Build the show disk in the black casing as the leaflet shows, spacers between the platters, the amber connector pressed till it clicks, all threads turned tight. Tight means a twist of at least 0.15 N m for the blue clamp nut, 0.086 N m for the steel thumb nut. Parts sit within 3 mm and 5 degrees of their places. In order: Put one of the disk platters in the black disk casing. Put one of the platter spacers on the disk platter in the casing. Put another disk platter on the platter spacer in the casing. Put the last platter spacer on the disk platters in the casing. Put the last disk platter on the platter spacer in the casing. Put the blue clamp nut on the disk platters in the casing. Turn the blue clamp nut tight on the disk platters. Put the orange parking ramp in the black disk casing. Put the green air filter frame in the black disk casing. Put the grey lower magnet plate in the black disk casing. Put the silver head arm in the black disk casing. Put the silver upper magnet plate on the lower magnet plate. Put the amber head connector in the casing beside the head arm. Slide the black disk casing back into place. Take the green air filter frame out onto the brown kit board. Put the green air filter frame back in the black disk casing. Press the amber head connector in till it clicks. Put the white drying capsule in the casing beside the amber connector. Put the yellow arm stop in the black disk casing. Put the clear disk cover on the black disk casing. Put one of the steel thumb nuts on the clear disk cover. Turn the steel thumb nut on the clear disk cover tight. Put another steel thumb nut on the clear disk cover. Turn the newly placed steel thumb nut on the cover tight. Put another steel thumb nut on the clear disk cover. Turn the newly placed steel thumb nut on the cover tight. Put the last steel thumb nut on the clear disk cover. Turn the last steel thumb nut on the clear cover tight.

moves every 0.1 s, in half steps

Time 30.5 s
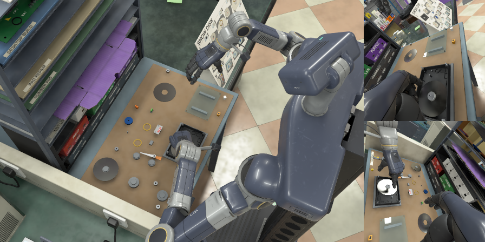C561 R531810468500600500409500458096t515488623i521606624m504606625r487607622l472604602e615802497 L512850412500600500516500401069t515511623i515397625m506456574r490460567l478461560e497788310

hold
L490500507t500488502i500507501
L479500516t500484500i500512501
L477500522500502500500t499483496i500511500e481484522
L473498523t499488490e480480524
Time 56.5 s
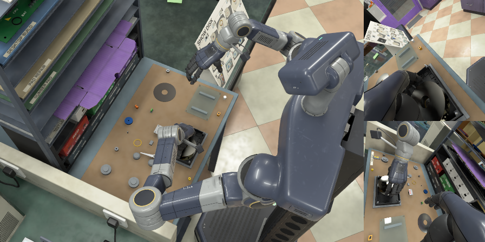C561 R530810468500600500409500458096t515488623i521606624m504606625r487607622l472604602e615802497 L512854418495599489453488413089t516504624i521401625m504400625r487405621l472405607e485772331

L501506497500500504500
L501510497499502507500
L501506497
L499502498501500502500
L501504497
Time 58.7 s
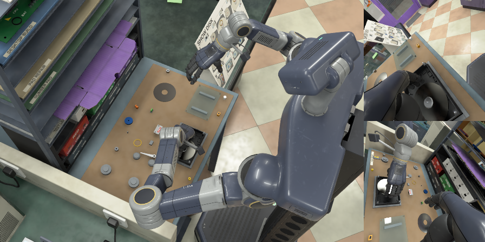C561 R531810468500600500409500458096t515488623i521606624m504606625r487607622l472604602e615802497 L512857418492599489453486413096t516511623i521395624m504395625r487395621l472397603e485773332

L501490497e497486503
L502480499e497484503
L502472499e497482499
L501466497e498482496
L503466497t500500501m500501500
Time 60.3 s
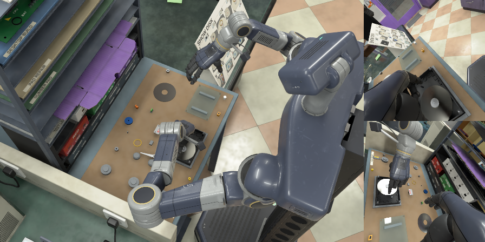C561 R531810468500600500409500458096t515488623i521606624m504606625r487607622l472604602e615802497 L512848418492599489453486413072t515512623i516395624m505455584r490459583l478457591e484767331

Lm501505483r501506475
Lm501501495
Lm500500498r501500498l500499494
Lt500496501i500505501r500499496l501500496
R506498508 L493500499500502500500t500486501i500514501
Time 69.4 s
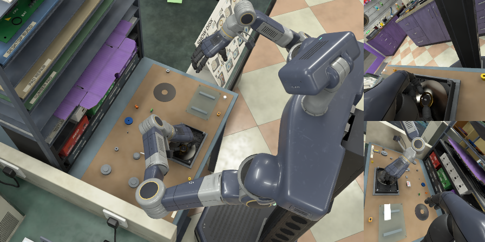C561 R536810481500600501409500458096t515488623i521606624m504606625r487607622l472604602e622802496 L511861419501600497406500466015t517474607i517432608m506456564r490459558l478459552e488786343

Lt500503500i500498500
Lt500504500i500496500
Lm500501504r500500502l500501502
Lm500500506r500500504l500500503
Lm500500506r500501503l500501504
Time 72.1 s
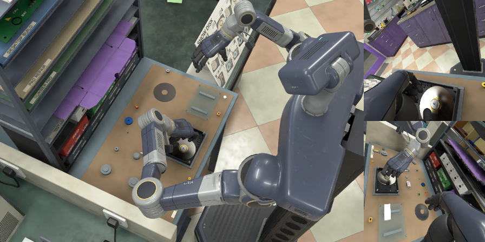C561 R536810481500600501409500458093t515488623i519606624m504586624r487594623l472600605e622802496 L511851419501600497406500466021t517479607i517428608m506456574r490459566l478461559e486780341

Rm502458453r502446450l507437471
Ri498500500m502482464r502473451l505458452
Rr501495472
Rl500500482
hold
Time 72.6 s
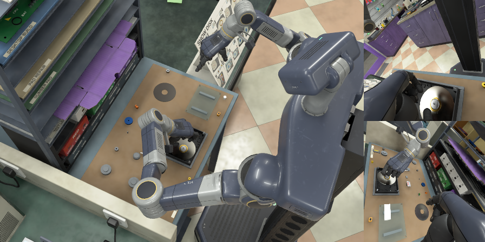C561 R536810481500600501409500458072t515488623i516605624m506544575r490540568l478538563e622802496 L511851419501600497406500466021t517479607i517428608m506456574r490459566l478461559e486780341

R495506498t500508501i500492501m500500499r500500499l501501498 L500490496
R485518500t500512501i500489501 L498472492500498500500
R475528503t500513501i500488501 L487464477502486499500
R467536504500502500500t500511497i499487491 L471468452503470501500e503482421
R460542503t500511491i500486486 L456476428501458502500e513480395
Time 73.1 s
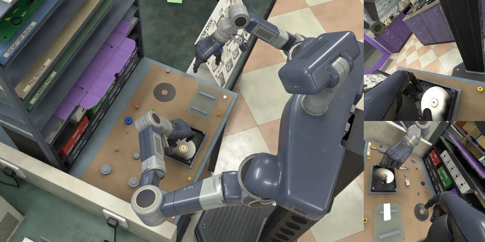C561 R530816483500600500409500459049t515502624i515590624m506544574r490540566l479539560e619804495 L507844414501600498410500456021t517479607i517428608m506456574r490459566l478461559e486777331

R455548503t501513483i501488483 L450482415501450502500e527484382
R452552505t500510485i500497492 L452486419503450501500e537488388
R451556507501502502500t500504492i501497496 L458488427503456501500e541490404
R450558510t499499500i500500499 L465488443501466502500
R450558510t500504500i501493497m500500499r500501498l500500499 L475492461501476502500
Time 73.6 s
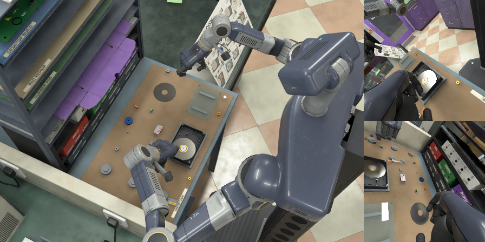C561 R518829484500600500409500460030t516515608i516578608m506544574r490540566l479539560e611807494 L495841395500600500435500424021t517479607i517428608m506456574r490459566l478461559e496774304

R449558508500502500500t500503498i500498499m500499500r500501500l500499500 L487496477500486500500
R449556508t501508497i501494498m500500499r500500499l500500499 L495498489
R453554508501502502500t500500499i499502501m500500501r500500501l500500501e467502500 L499498498498498501500
R458550509t500499500i500502501 L502498499
R466544507
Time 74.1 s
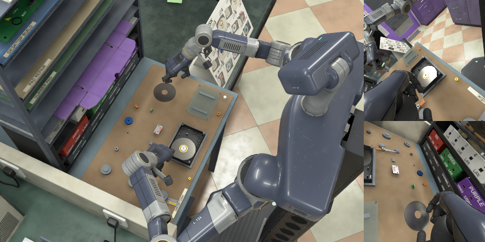C561 R503846487501600500408501461025t516519607i516575607m506544574r490540566l479539560e601809493 L493840391500600500442500418021t517479607i517428608m506456574r490459566l478461559e498773300

R478540504501502502500
R486536502l500500499
R491532500
R496530500
R500528500
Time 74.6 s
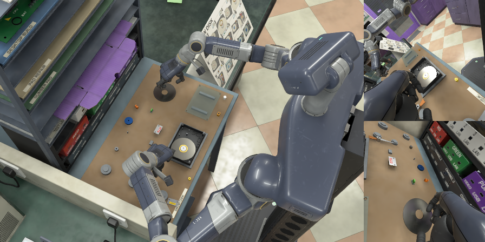C561 R498857488500600500408500462027t516518607i517576608m506544575r490540566l478539559e597811490 L493840391500600500442500418021t517479607i517428608m506456574r490459566l478461559e498773300

R502520499
R502508499
hold
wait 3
R503498501
hold
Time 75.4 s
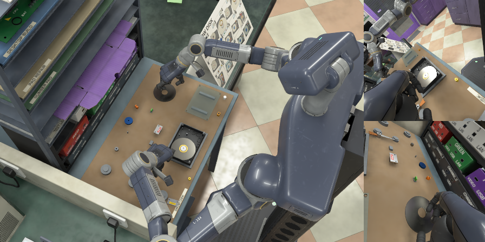C561 R498859488500600500408500462027t516518607i517576608m506544575r490540566l478539559e597812490 L493840391500600500442500419021t517479607i517428608m506456574r490459566l478461559e498773300

R503498501
hold
hold
R502514499
R501528497
R503528497
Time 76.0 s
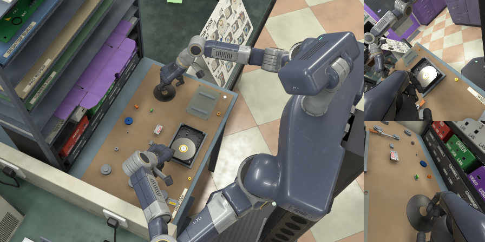C561 R498862488500600500408500462027t516518607i517576608m506544575r490540566l478539559e597813489 L493840391500600500442500419021t517479607i517428608m506456574r490459566l478461559e498773300

R502520499
R502510499
hold
Rt501504500i500496501
Rt501505500
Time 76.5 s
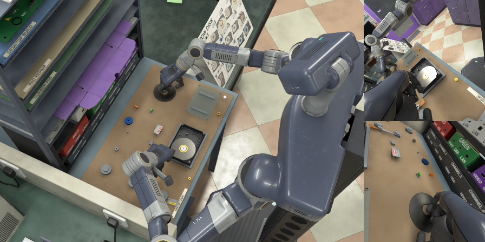C561 R498865488500600500408500462026t516519607i517575607m506544575r490540566l478539559e597814488 L493840391500600500442500419021t517479607i517428608m506456574r490459566l478461559e498773300

Ri500495501
Ri500495500
Ri501495500
Rt500501500i501495500
Rt499496500i500495500
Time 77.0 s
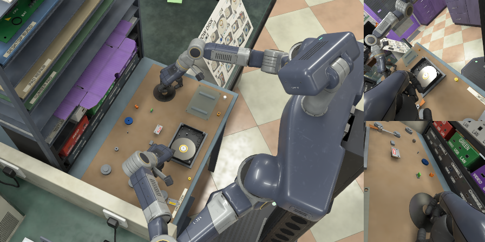C561 R498865488500600500408500462018t517523607i517569608m506544575r490540566l478539559e597814488 L493840391500600500442500419021t517479607i517428608m506456574r490459566l478461559e498773300

Ri500495500
Rt500501499i500499499m500500499r500500499
Rt500506499i500498499m500500497r500500497l501500498
hold
Ri500497499m500500497r500500497l501501497
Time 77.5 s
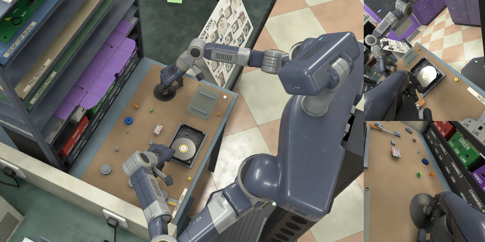C561 R498865488500600500408500462018t516523606i517568607m506544572r490540564l479539558e597814488 L493840391500600500442500419021t517479607i517428608m506456574r490459566l478461559e498773300

Rm500500497r500500497
Rm500500497l500500498
Rm500500497r500500497l500500498
hold
R502496499t500503499m500500497r500501497l500501498
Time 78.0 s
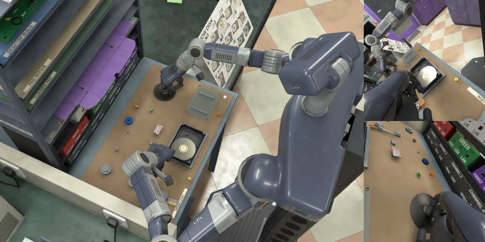C561 R498865488500600500408500461017t517524607i517568607m506544568r490540560l479540554e597814488 L493840391500600500442500419021t517479607i517428608m506456574r490459566l478461559e498773300

R502492499e498492510
R500484500
R501474497i501495499m500501498r500501499l500501499
R504456489
R510444478500498500500
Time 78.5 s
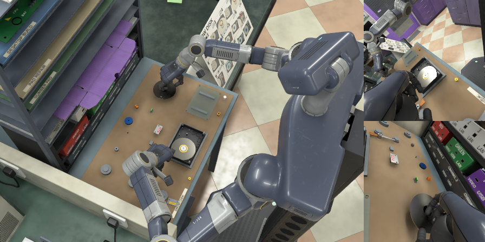C561 R498859487500600500408500462018t517524607i517568608m506545565r490542558l478541553e598812490 L493840391500600500442500419021t517479607i517428608m506456574r490459566l478461559e498773300

R517456450
R523478421500496500500
R527492406500494500500
R529496405500494500500e516520477
R529500405499494498500e513518476
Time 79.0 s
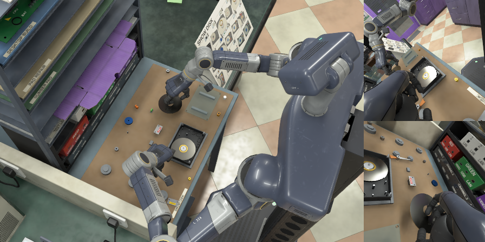C561 R505853464500600501410500457018t517524607i517568608m506545564r490542558l478542552e603816485 L493840391500600500442500419021t517479607i517428608m506456574r490459566l478461559e498773300

R527500406e509520472
R527500406500496500500e506522471
R529500405500494500500
R530500407500494500500
R528498408500494500500
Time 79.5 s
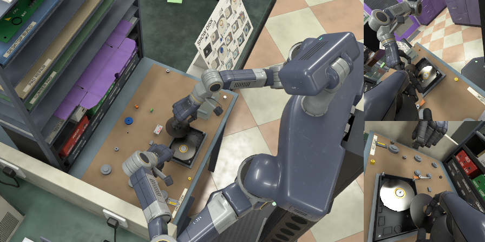C561 R512853441500600501411500454018t517524607i517568608m506545564r490542558l478542552e605822476 L493840391500600500442500419021t517479607i517428608m506456574r490459566l478461559e498773300

R527500410500494500500
R526504418
R520512442497496499500
R512516468
R508512488500500500500
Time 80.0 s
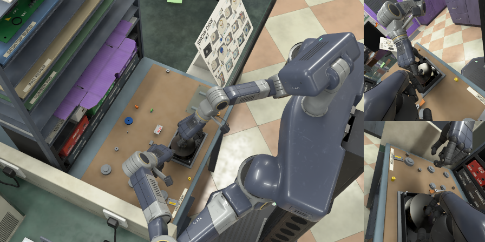C561 R517856422500600500413500450018t517524607i517568608m506545564r490542558l478542552e605826469 L493840391500600500442500419021t517479607i517428608m506456574r490459566l478461559e498773300

R503504497
hold
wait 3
R503500501
R503500503
hold
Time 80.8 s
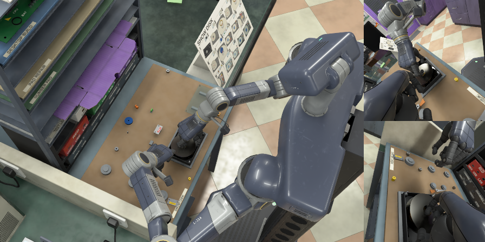C561 R517856422500600500413500451018t517524607i517568608m506545564r490542558l478542552e606826469 L493840391500600500442500419021t517479607i517428608m506456574r490459566l478461559e498773300

hold
hold
R503506497499500503500
R505512496498500505500
R505510497
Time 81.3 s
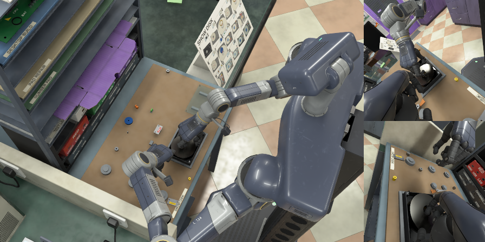C561 R517858422498600499413498451018t517524607i517568608m506545564r490542558l478542552e607826469 L493840391500600500442500419021t517479607i517428608m506456574r490459566l478461559e498773300

hold
R504502498
R502506499
R502506499
R503504501
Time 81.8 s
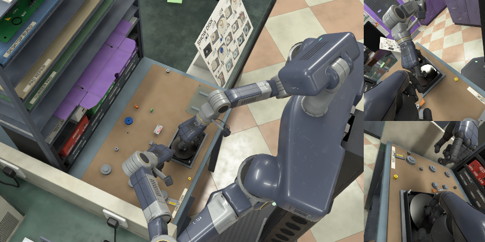C561 R517860421498600499413498451018t517524607i517568608m506545564r490542558l478542552e608826469 L493840391500600500442500419021t517479607i517428608m506456574r490459566l478461559e498773300

R503502501
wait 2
R502498499t499502499i501496498
R501498497t500501500i500499500
Rt500499500i500501500
Rt500497500i500502500
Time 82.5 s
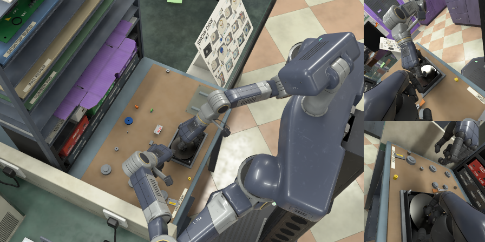C561 R517860421498600499413498451018t517524607i517568608m506545564r490542558l478542552e608826469 L493840391500600500442500419021t517479607i517428608m506456574r490459566l478461559e498773300

R503500501i500504500m500500501r500500501l500500501
R505500502i499503500m500499505r500500502l500500502
R506500504m500500506l501498505
R505498502t500501499m500500506r500497504l500499503
R504492500m500500505r500497504
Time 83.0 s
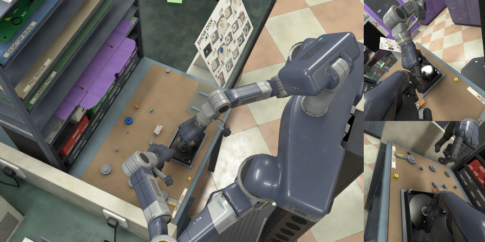C561 R517860422498600499413498451022t517521607i517572608m506544570r490541560l478540556e608826470 L493840391500600500442500419021t517479607i517428608m506456574r490459566l478461559e498773300

R503484501m500499504l500500502
R503476501r500500502
R503468501r500501503l501499503
R504466498
R502470499r500501501
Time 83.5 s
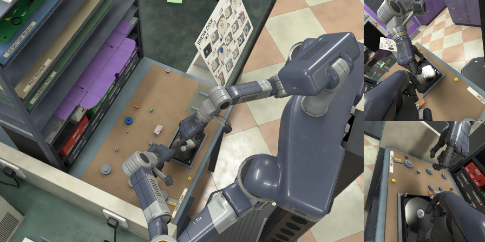C561 R518853422498600499413498451021t517522606i517572608m506543574r490539566l479540559e606826469 L493840391500600500442500419021t517479607i517428608m506456574r490459566l478461559e498773300

R503482501r500501501
hold
R503498501
hold
R500500500t500497500i500504499 L499500498
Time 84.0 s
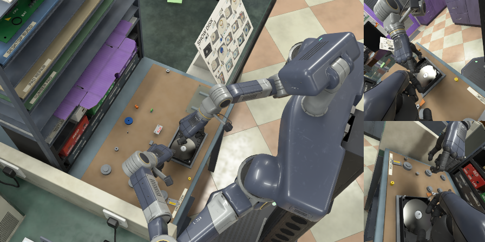C561 R518851422498600499413498451021t517522606i517572608m506543574r490540566l479539560e606826469 L493840391500600500442500419021t517479607i517428608m506456574r490459566l478461559e498773300

R484500508500498500500t499496500 L482500491
R463500519500494500500 L464498479
R439502530500490500500 L440498466e501496497
R420502537500488500500 L423500456e498496501
R409500542500488500500 L420500455e497498503
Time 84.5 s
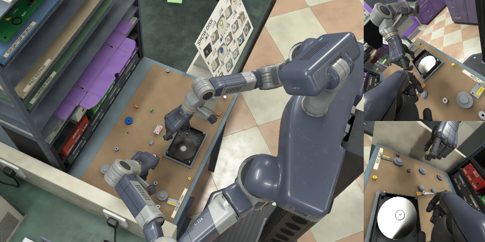C561 R502851429499600500417499444026t516518606i517576607m506543574r490540566l479539560e593822476 L477840382500600500442500418021t517479607i517428608m506456574r490459566l478461559e499773299

R404498544500488500500 L428498458e493502510
R404498544501486502500 L446498468e493500510
R404498544501486502500 L466498478500500500500e493500510
R403498547501488502500 L483498488e494498507
R405498548500488500500
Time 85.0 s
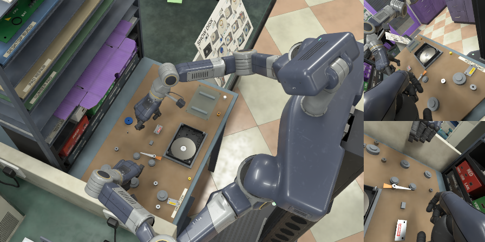C561 R474851441500600500425500434026t516518606i517576607m506543574r490540566l479539560e568808482 L466840376500600500442500419021t517479607i517428608m506456574r490459566l478461559e498773301

R409500546500488500500
R416504543501488502500
R434514535501490502500
R456522525501494502500
R480530514
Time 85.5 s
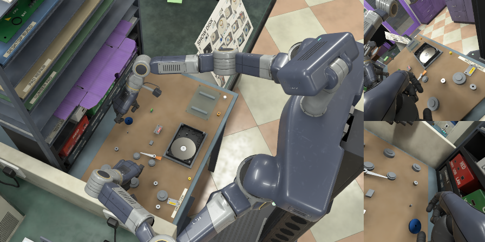C561 R456854449501600500431500427026t516518606i517576607m506543574r490540566l479539560e549796474 L466840376500600500442500419021t517479607i517428608m506456574r490459566l478461559e498773301

R499532507
R506522504
hold
hold
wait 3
L503498503
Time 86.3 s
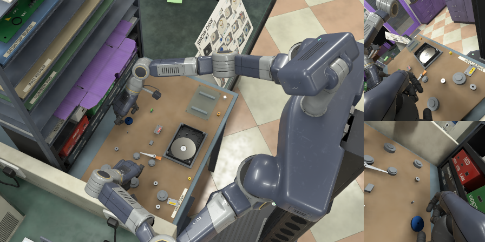C561 R455858450500600500431500427026t516518606i517576607m506543574r490540566l479539560e548796472 L466840376500600500442500419021t517479607i517428608m506456574r490459566l478461559e498773301

L504498505
hold
hold
hold
R504512500
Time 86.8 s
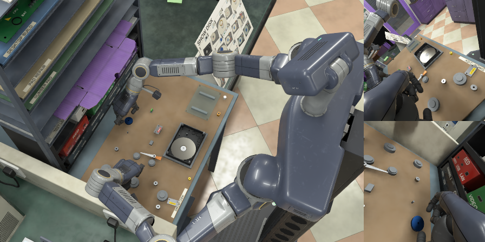C561 R456858450500600500431500427026t516518606i517576607m506543574r490540566l479539560e548796472 L466840376500600500442500419021t517479607i517428608m506456574r490459566l478461559e497773301

R506524499
R505526497
R502520499
R503510501
hold
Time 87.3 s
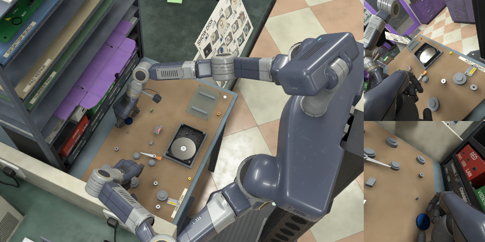C561 R456864449500600500431500427026t516518606i517576607m506543574r490540566l479539560e547798469 L466840376500600500442500419021t517479607i517428608m506456574r490459566l478461559e497773301

hold
hold
Rt501504500i500495500
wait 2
Rt500502500i500495500
Rt500502500
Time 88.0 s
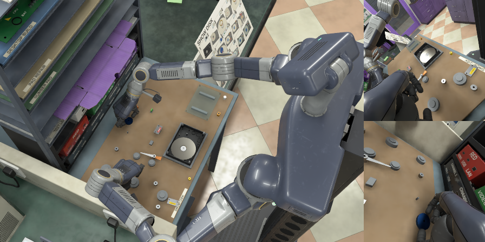C561 R456864449500600500431500427020t517522606i517570607m506543574r490540566l479539560e547798469 L466840376500600500442500419021t517479607i517428608m506456574r490459566l478461559e497773301

Rt500500501i501496500
Rt500496500i501496500
Ri501496500
Ri500496501
Ri500496500
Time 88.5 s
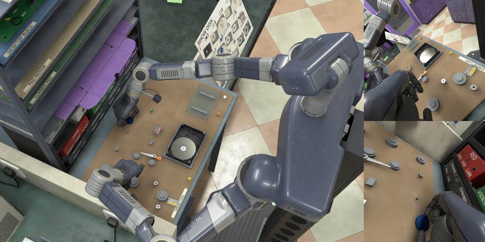C561 R456864449500600500431500427019t517519606i518565607m506543574r490540566l479539560e547798469 L466840376500600500442500419021t517479607i517428608m506456574r490459566l478461559e497773301

Ri500495500
Ri500495500
Ri501495500
R504498500t499502500i500499499r500500499
Rt500505499i501498498m500500497r500500497l500500498
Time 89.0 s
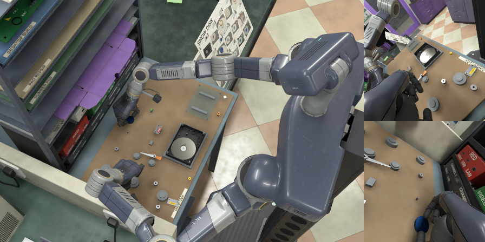C561 R456864449500600500431500428018t517518607i518560608m506543574r490540566l479539560e547798469 L466840376500600500442500419021t517479607i517428608m506456574r490459566l478461559e497773301

hold
Ri501495498m500500497r500500497l501500497
Rm500500497r500500497
Rm500500497l501500498
Rm500500497r500500497l500500498
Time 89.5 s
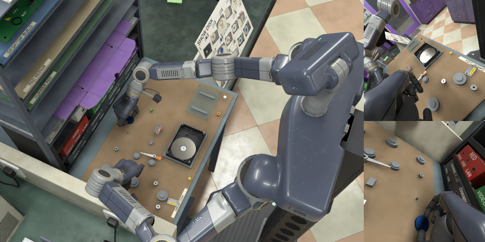C561 R456864449500600500431500427017t517521607i518562608m506543569r491540562l479540556e547798469 L466840376500600500442500419021t517479607i517428608m506456574r490459566l478461559e497773301

hold
R504496500m500500497r499500497l500500498
R504488500
R504472500
R504454500500498500500m500501499r500501499l500501499e501484517
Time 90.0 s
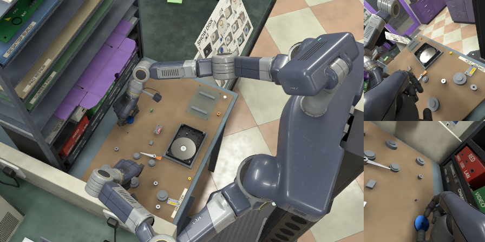C561 R456861449500600500431500427017t517521607i518562609m506543565r490540559l479540554e548798471 L466840376500600500442500419021t517479607i517428608m506456574r490459566l478461559e497773301

R525450488500484500500e509490524
R558460469500460500500e522504525
R586478452500442500500e527516521
R601490442500432500500r500502499l500501499e526520512
R608498439499426498500e520520504
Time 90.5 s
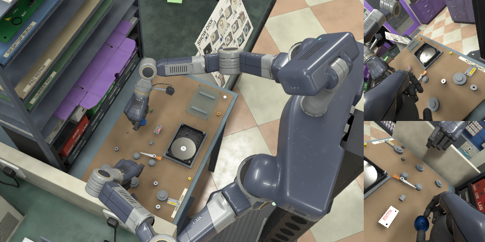C561 R472853440499600501465501406017t517521607i518562609m506544565r490541558l478541553e554800477 L466840376500600500442500419021t517479607i517428608m506456574r490459566l478461559e497773301

R608500439499424498500e515516500
R608500439499424498500e510514498
R608500437499424498500e506510493
R601502442499428498500e502510490
R591502449499436498500e497508488
